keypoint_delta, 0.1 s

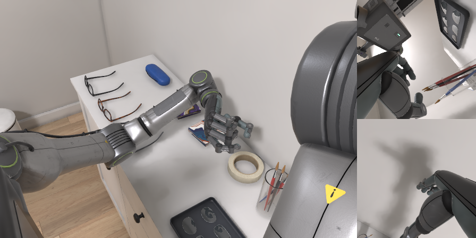R 283 41 423, 12 99 10, 83 -16 53, 114, tips 18 -13 147, 25 124 148, 5 125 149, -15 125 145, -33 123 122. L 179 574 544, 78 0 -63, 63 1 78, 21, tips 20 -29 129, 20 -83 130, 7 -52 88, -12 -48 78, -26 -47 70. Camera 783, 0 67 74, 100 0 0

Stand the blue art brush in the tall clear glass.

R501500500 L490480508503498503497498496t500500499i500500500m500500500r500500500l500500500
